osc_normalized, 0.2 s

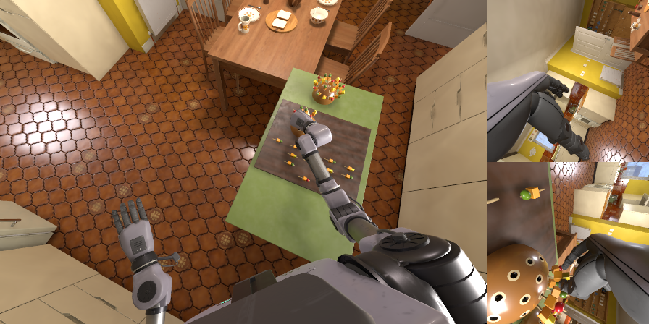R 555 -465 119, 53 -66 -54, 70 70 -15, 8, tips 14 32 124, 22 65 125, 5 45 63, -12 43 56, -28 40 51. L 331 315 261, 68 42 -61, -73 29 -62, 96, tips 15 12 123, 26 -105 124, 5 -106 125, -16 -106 122, -40 -102 103. Base. Camera 209 -18 840, 29 -11 -95, -35 -94 0

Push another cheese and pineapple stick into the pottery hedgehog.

[-0.044, 0.044, 0.039, 0.052, -0.019, -0.055, 0.78, 0.007, -0.022, 0.000, 0.000, 0.000, 0.000, 0.000, -0.007, 0.031, -0.001, -0.004, 0.031, -0.001, -0.007, 0.025, 0.000, 0.000, 0.000, 0.000, 0.000, 0.000, -1.00, 0.000, 0.000, 0.000, 0.000, 0.000, 0.000, 0.000, 0.000, 0.000, 0.000, 0.000, 0.000, 0.000, 0.000, 0.000, 0.000, 0.000, 0.000]
